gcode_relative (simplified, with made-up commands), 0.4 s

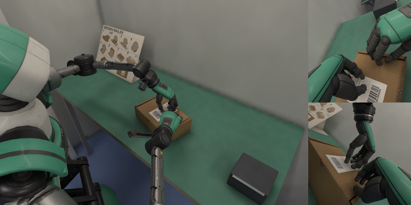R 526 -42 92, 39 37 -85, 60 59 53, 8, tips 16 38 123, 21 61 125, 4 61 126, -13 61 121, -28 63 109. L 555 37 99, -8 -4 -100, -83 56 4, 19, tips 15 -34 125, 21 -60 126, 3 -76 131, -13 -60 122, -28 -62 109. Base. Camera 238 -517 668, 33 70 -63, 89 -46 -5

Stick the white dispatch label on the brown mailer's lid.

T1 G91 G1 X0.0 Y0.0 Z0.0 A0.0 B0.0 C0.0 S35.7
T1 M100 (thumb) -0.6 -4.4 0.2
T2 G91 G1 X-39.6 Y-2.0 Z0.2 A-0.1 B0.1 C6.1 S15.3
T2 M100 (middle) 1.1 8.7 -1.7
